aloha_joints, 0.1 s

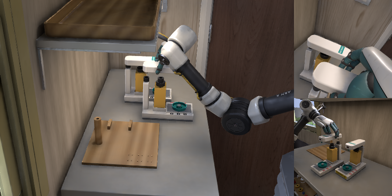R joints 50 17 90 -30 -101 65, 574 -463 210, 36 -16 -92, 9 -97 21, 46, tips 15 15 124, 24 77 125, 6 76 125, -10 42 56, -22 42 51. Torso joints 296. Base. Camera 407 745 715, 15 -87 -47, -98 -18 2
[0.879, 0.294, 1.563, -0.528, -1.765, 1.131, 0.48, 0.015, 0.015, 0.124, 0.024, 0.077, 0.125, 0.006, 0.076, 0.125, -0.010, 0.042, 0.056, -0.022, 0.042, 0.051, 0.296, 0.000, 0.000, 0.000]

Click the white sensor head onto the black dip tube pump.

[0.870, 0.292, 1.558, -0.534, -1.755, 1.133, 0.33, 0.019, 0.057, 0.110, 0.022, 0.054, 0.120, 0.005, 0.055, 0.118, -0.010, 0.042, 0.056, -0.021, 0.041, 0.052, 0.296, 0.000, 0.000, 0.000]
